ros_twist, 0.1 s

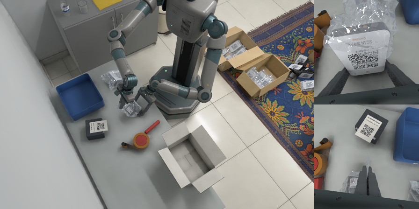R 772 8 159, 32 -11 -94, -33 -95 0, 2. L 671 61 20, 61 -12 -78, -19 -98 0, 96. Base. Camera 1224 595 1624, -37 -25 -89, -61 79 4

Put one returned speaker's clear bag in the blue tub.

right_twist: {linear: {x: 0.023, y: -0.004, z: 0.053}, angular: {x: 0.00, y: 0.00, z: 0.00}}
right_gripper: {position: 0.000}
left_twist: {linear: {x: 0.000, y: 0.000, z: 0.000}, angular: {x: 0.00, y: 0.00, z: 0.00}}
left_gripper: {position: 0.080}
cmd_vel: {linear: {x: 0.000, y: 0.000}, angular: {z: 0.00}}
